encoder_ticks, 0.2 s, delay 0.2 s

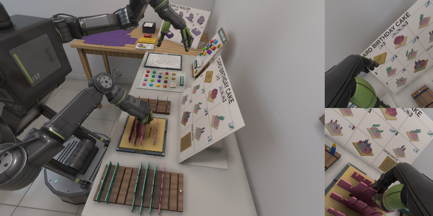R joints 73 29 -75 109 -141 83 -111, 521 -41 101, 9 5 -99, 99 13 10, 0, tips 15 40 124, 23 52 125, 6 53 125, -10 43 56, -22 42 51. L joints 95 33 -56 84 61 -100 40, 580 190 322, 0 0 -100, -100 0 0, 96, tips 15 12 123, 21 -106 124, 4 -106 125, -13 -107 122, -28 -104 102. Torso joints 354. Base. Camera 667 -439 591, -13 70 -70, 97 22 5
2883,2381,1194,3292,447,2988,783,0,15,40,124,23,52,125,6,53,125,-10,43,56,-22,42,51,3123,2425,1410,3006,2747,906,2506,96,15,12,123,21,-106,124,4,-106,125,-13,-107,122,-28,-104,102,354,0,0,2048

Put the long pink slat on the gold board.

2879,2377,1192,3295,434,2997,804,0,17,52,119,22,45,122,5,48,122,-10,43,56,-22,42,51,3123,2425,1410,3006,2747,906,2506,96,15,12,123,21,-106,124,4,-106,125,-13,-107,122,-28,-104,102,354,0,0,2048
